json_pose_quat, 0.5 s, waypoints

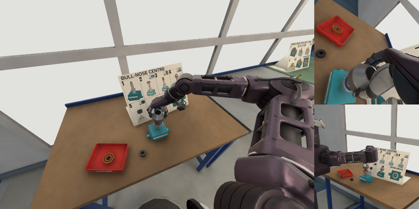R 439 -155 151, 0 0 -100, 50 87 0, 50, tips 13 7 105, 20 70 105, 5 70 105, -8 35 48, -18 34 44. Base. Camera 129 -33 526, 69 -26 -67, -36 -93 0
{"arm": {"position": [0.439, -0.155, 0.151], "rotation": [0.000, 0.257, 0.966, 0.000], "gripper": 0.050, "thumb": [0.013, 0.007, 0.105], "index": [0.020, 0.070, 0.105], "middle": [0.005, 0.070, 0.105], "ring": [-0.008, 0.035, 0.048], "little": [-0.018, 0.034, 0.044]}, "base": [0.000, 0.000, 0.000]}

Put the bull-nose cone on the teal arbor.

{"arm": {"position": [0.439, -0.155, 0.120], "rotation": [0.001, 0.257, 0.966, 0.000], "gripper": 0.036, "thumb": [0.015, 0.038, 0.099], "index": [0.019, 0.054, 0.103], "middle": [0.005, 0.054, 0.101], "ring": [-0.008, 0.035, 0.047]}}
